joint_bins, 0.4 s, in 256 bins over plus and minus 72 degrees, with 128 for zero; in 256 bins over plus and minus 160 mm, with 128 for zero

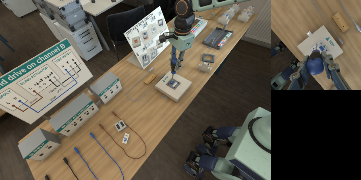R joints 8 19 3 98 1 64 -73, 502 -37 246, -1 4 -100, 92 -39 -2, 31. Torso joints 406. Base. Camera 284 413 743, 45 -34 -83, -72 -68 -12

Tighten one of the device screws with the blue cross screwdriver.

135 129 138 127 123 130 44 47 128 128 128 128
